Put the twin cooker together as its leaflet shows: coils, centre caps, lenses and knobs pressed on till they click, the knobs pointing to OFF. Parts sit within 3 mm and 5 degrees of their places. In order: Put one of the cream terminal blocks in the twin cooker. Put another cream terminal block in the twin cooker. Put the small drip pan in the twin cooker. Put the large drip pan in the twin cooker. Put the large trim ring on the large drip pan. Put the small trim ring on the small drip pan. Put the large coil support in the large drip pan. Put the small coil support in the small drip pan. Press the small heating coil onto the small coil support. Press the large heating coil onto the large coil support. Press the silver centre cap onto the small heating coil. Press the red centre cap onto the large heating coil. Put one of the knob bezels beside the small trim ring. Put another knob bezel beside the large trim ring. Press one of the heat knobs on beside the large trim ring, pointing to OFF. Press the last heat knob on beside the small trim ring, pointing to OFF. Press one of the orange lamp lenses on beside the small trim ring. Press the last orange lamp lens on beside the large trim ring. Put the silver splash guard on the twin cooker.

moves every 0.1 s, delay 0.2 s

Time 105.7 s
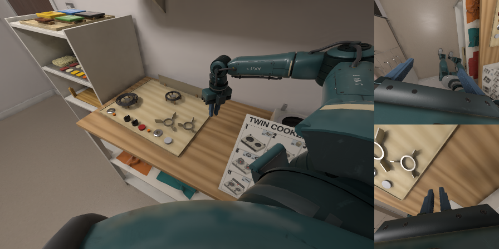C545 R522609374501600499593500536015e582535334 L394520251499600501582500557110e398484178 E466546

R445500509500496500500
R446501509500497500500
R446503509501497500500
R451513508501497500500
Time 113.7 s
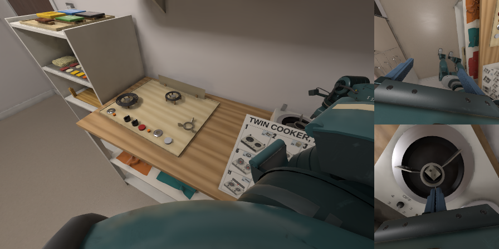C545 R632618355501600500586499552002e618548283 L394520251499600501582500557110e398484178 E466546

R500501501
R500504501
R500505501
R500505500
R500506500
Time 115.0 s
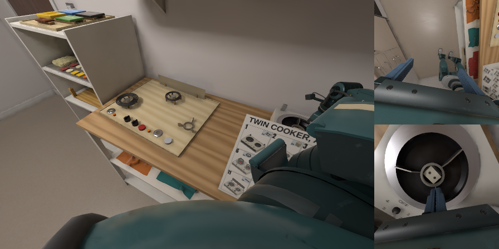C545 R632624355501600500586499552002e617549284 L394520251499600501582500557110e398484178 E466546

hold
hold
hold
R500500500
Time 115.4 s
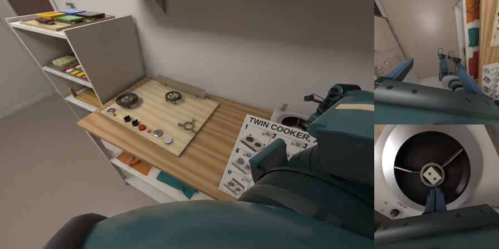C545 R632625355501600500586499552002e617549285 L394520251499600501582500557110e398484178 E466546

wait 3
R500500500500500500514
R500500500500500500509
hold
hold
R500498500
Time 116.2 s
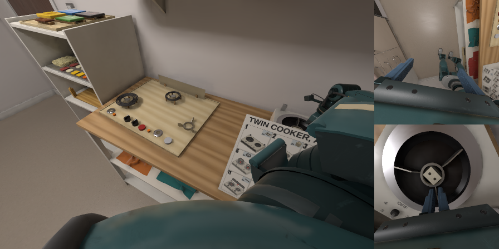C545 R632625355501600500586499552011e617549285 L394520251499600501582500557110e398484178 E466546

R500491500
R498481500
R494468501500499500500
R485466502500497500500
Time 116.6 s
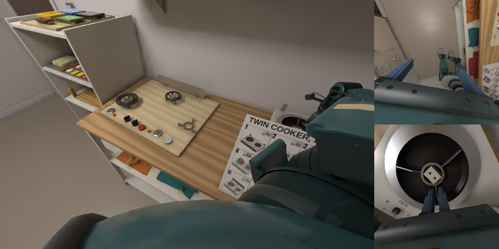C545 R632620355501600500586499552011e618548284 L394520251499600501582500557110e398484178 E466546

R468476506500495500500e500499499
R453488509500494500500
R447495511500492500500
R446499511499491500504
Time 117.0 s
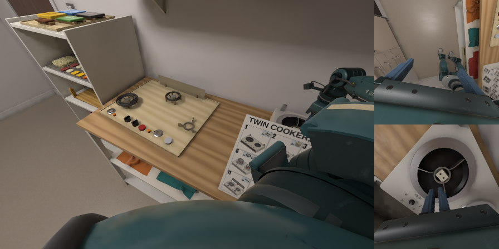C545 R619610358501600501582499557011e618547283 L394521251499600501582500557110e398484178 E466546

R446500511499491501500e495498520
R445500511500490501500e494498521
R446500510500489501500e492498524
R447500510500489500500
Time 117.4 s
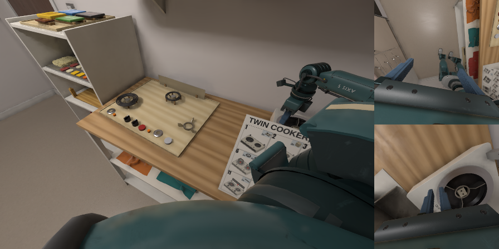C545 R596610363501600500573499568015e616545291 L394521251499600501582500557110e398484178 E466546

R447500510500489500500
R446500510500489501500
R446500511500489501500
R446500511500489500500
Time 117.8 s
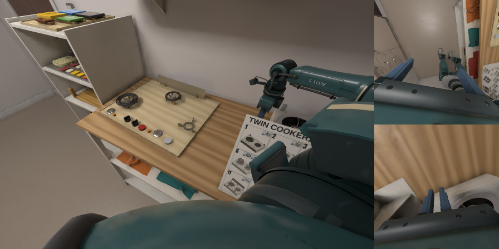C545 R573610367501600500561499579015e611542304 L394521251499600501582500557110e398484178 E466546

R446500511500488500500
R447500510500488501500
R447499511500489501500
R447499510500489500500
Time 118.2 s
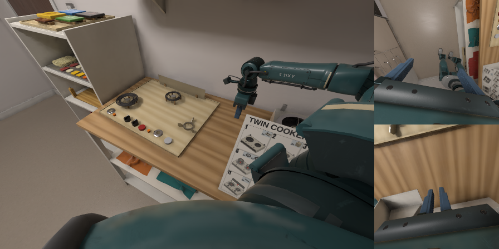C545 R549610372501600500546499589015e600538319 L394521251499600501582500557110e398484178 E466546

R446500510500489500500e461492531
R446500510500489501500e460491528
R447499511500489501500
R447500510500489500500
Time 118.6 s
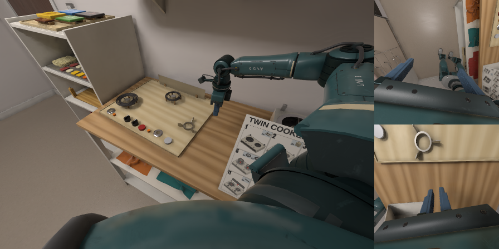C545 R526610377500600500531500595015e584535333 L394520251499600501582500557110e398484178 E466546

R446501510500490500500
R448506511501491501500
R452517509501491501500
R461528508500492500500
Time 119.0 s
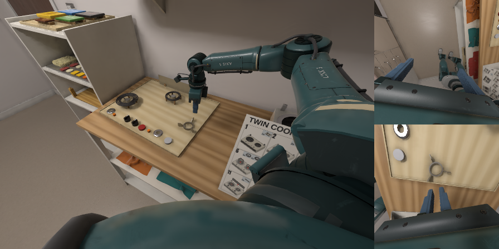C545 R503611381500600500516500599015e563535342 L394520251499600501582500557110e398484178 E466546

R474535505500494500500
R487535503501495501500
R497527502501497501500
R500516501
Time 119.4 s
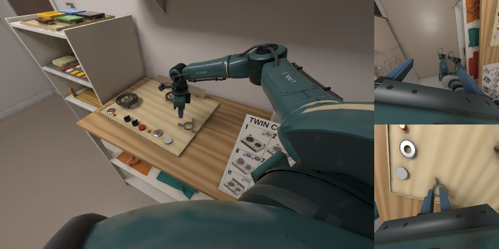C545 R491624383500600500506500600015e549542344 L394521251499600501582500557110e398484178 E466546

R500507500
R500502500
hold
hold
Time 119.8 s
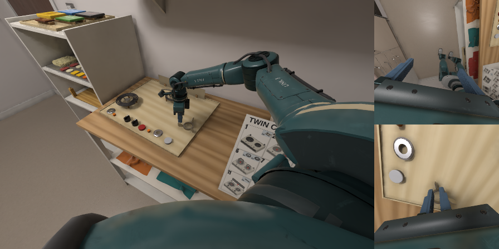C545 R491629384500600500505500600015e547545344 L394520251499600501582500557110e398484178 E466546

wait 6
R501499500
hold
R500500500
hold
hold
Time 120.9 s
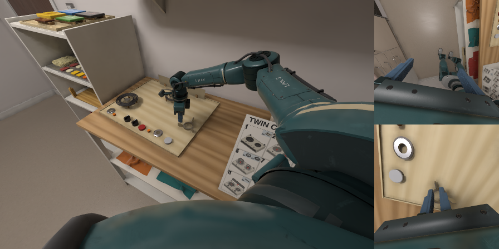C545 R491629384500600500505500600015e548545344 L394520251499600501582500557110e398484178 E466546

R499504500500499500500
R499509499
R499513499500499499500
R499515500
R499514500
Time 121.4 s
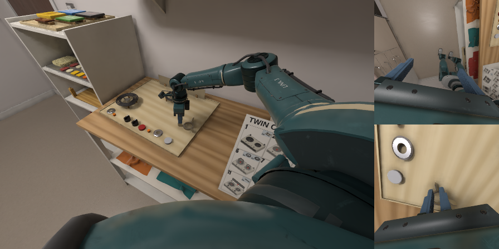C545 R490633383501600500504500600015e546546344 L394520251499600501582500557110e398484178 E466546

R500510500
R500506500
hold
hold
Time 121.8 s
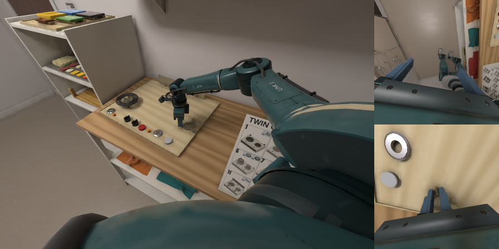C545 R490636383501600500504500600015e545549344 L394520251499600501582500557110e398484178 E466546

R500499500500500501486
hold
hold
R500500500
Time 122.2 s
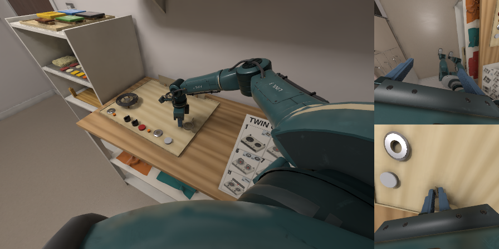C545 R490636383500600500504500600002e545549344 L394520251499600501582500557110e398484178 E466546

hold
hold
R500492500
R500482500
R501469500e507480502
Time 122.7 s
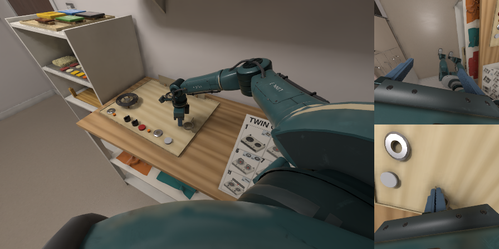C545 R490635383500600500504500600001e546548344 L394520251499600501582500557110e398484178 E466546

R503463499
R502474499
R501491499
R500499500499500499500
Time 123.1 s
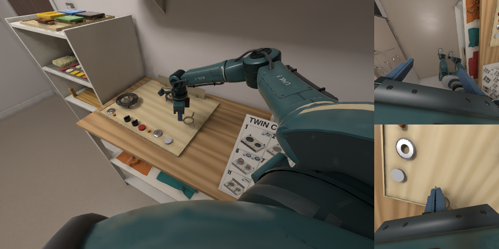C545 R491623383500600501504499600001e549541345 L394521251499600501582500557110e398484178 E466546

hold
hold
hold
Re503506499
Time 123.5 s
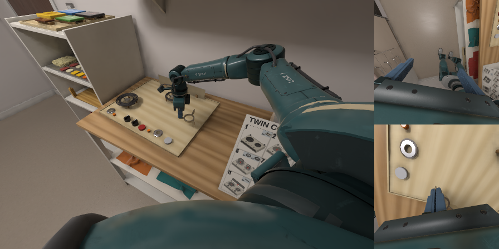C545 R491622383500600500504500600001e549541344 L394521251499600501582500557110e398484178 E466546

Re504513499
R500501500e505516498
Re504517498
Re503517498
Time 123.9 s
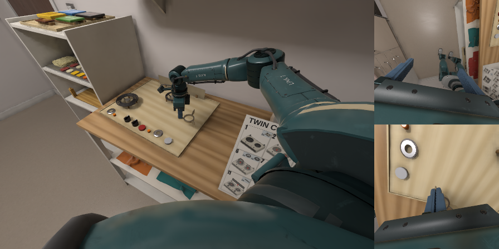C545 R491623383500600500504500600001e550546344 L394521251499600501582500557110e398484178 E466546

hold
hold
hold
R511480497
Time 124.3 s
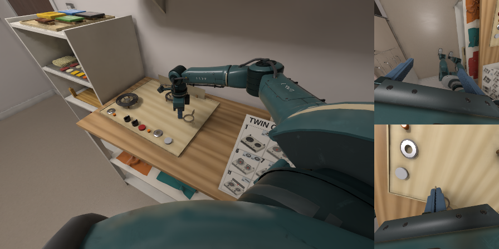C545 R491623383500600500504500600001e551550343 L394521251499600501582500557110e398484178 E466546

R524462494
R536463491500499500500
R545476488500499500500
R551488487
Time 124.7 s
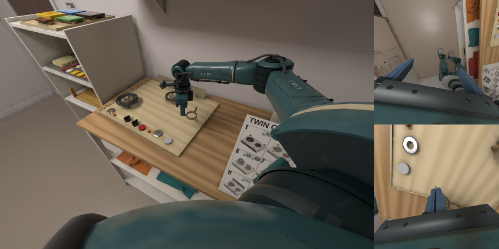C545 R497613382500600500504500600001e562544342 L394521251499600501582500557110e398484178 E466546

R553495487
R553499486
R553501486499499500500
R553501486
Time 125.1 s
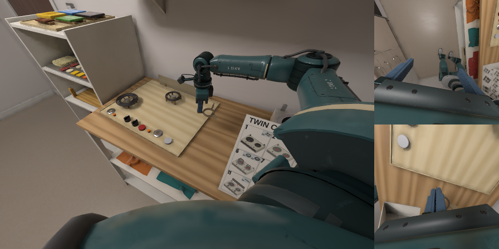C545 R522608375500600500503500600001e583542333 L394521251499600501582500557110e398484178 E466546

R554500486
R554500486
R553500486
R552500486500499499500
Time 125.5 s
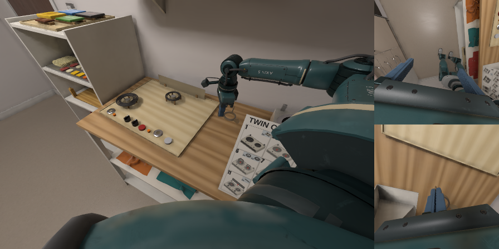C545 R545608369500600500502500600001e600540319 L394521251499600501582500557110e398484178 E466546

R553500486
R553500487
R553500487e519496465
R553500486500499500500e516498465
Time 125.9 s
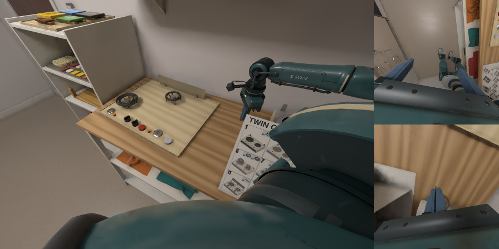C545 R565608364501600500501500600001e611537304 L394521251499600501582500557110e398484178 E466546

R553500486
R553500486
R553500486
R554500487
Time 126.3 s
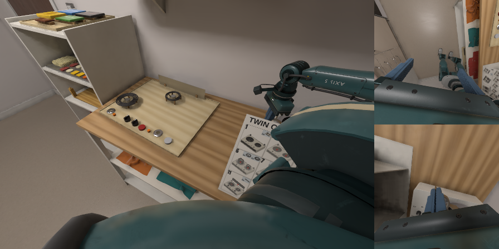C545 R588608358500600500500500600001e617535289 L394520251499600501582500557110e398484178 E466546

R553500487e505500476
R553500486500499500500
R553500486
R552500487
